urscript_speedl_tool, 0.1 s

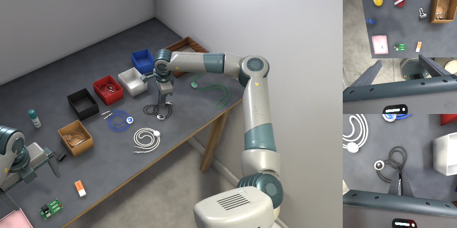R 20 1044 866, 0 100 0, -31 0 95, 7. L -345 856 362, 0 100 0, 66 0 75, 128. Camera 1056, 5 79 61, 100 -6 0

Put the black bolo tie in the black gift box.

speedl(in_tool([-0.002, -0.002, -0.035, 0.00, 0.00, 0.00]), a=5) # right
rq_move(241) # right
speedl(in_tool([0.000, 0.000, 0.000, 0.00, 0.00, 0.00]), a=5) # left
rq_move(0) # left
